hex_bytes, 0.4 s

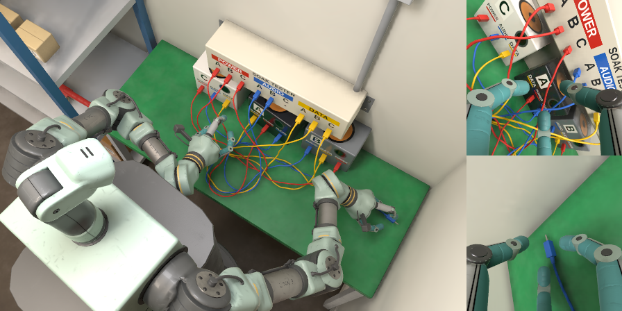R 406 1327 339, 79 57 -22, -55 82 15, 44, tips 0 -30 147, 26 15 146, -26 15 146. L -74 1169 565, 43 39 82, 17 -92 35, 45, tips 0 30 147, 26 -15 146, -26 -16 146. Base. Camera 1372, -3 93 38, 100 3 0

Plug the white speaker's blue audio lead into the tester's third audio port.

7FD8017FB800800800AFE800800800800800800800800800C396547848998807D7AFA800800800800800800800800800800800800
